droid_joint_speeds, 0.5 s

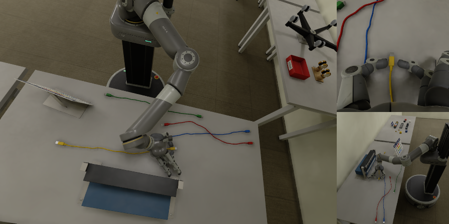R joints -53 100 -73 82 88 129 -95, 637 314 13, -7 74 -67, 98 19 11, 22, tips 0 -24 158, 30 124 158, 0 21 160, -30 123 159. Torso joints 767. Base. Camera 801 163 820, -42 12 -90, -11 98 18

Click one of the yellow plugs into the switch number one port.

[0.00, 0.00, 0.00, 0.00, 0.00, 0.00, 0.00, 0.94, 0.000, 0.011, 0.000, 0.000, 0.000, 0.000, 0.000, -0.015, 0.000, 0.000, -0.004, 0.004, 0.000, 0.000, 0.000, 0.000]
